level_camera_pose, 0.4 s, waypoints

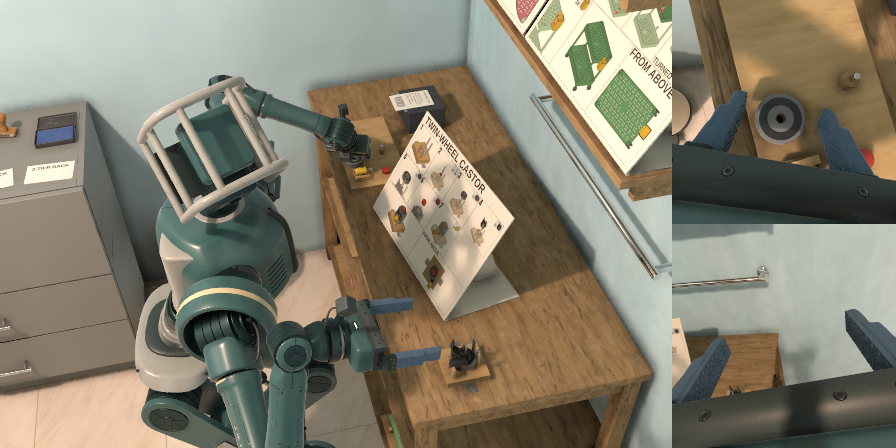R 75 1009 830, 95 17 26, 29 -13 -95, 110. L -26 1394 1771, 15 80 59, 97 0 -24, 68. Base. Camera 1436, -4 68 73, 100 5 0
R519752457595517526529487405110 L494848693515580559597500476068 B500500500

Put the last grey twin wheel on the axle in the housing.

L493852693
